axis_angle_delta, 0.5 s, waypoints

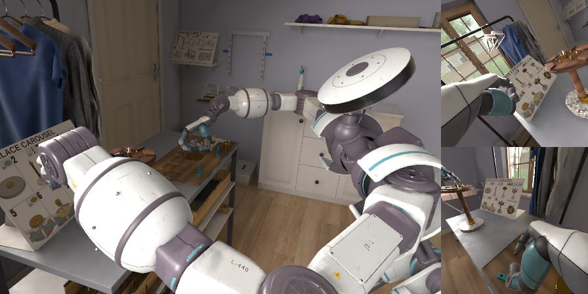R 642 -426 924, -7 53 -84, 99 12 -1, 16, tips 24 33 133, 25 84 135, 9 54 93. L 912 201 1064, 24 -24 -94, -66 67 -33, 0, tips 45 -96 117, 40 -136 150, 7 -49 81. Base. Camera 539 864 1469, 0 -93 -37, -100 -1 4

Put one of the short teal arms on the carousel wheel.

right position: -1.6 -4.8 -5.2; rotation: 0.61 -0.10 -0.79 4.2; gripper: 1.6; thumb: 0.0 -0.1 0.0; index: 0.0 0.0 0.0; middle: 0.0 0.1 0.0
left position: 0.0 0.0 0.0; rotation: 0.98 0.17 0.13 0.1; thumb: 0.0 0.0 0.0; index: 0.0 0.0 0.0; middle: 0.0 0.0 0.0
base: 0.0 0.0 0.0
